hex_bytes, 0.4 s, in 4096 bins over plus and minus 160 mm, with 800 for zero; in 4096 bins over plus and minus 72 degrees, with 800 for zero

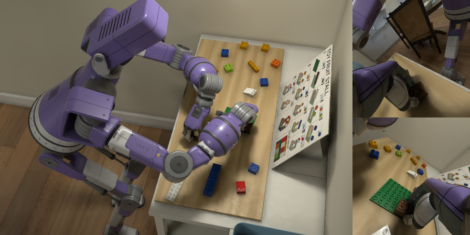R 189 1451 1094, 1 100 2, 41 -2 91, 25, tips 15 26 124, 24 67 126, 6 67 125, -10 42 56. L -10 1464 1068, 0 100 0, 57 0 82, 25, tips 15 -27 124, 24 -67 125, 7 -67 125, -10 -43 56. Base. Camera 1498, -4 79 62, 100 5 0

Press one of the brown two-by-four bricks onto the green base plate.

7FD7FE84380180C7FFE3F800800800800800800800800800800800800800800800800800800E44800800800800800800800800800800800800800800800
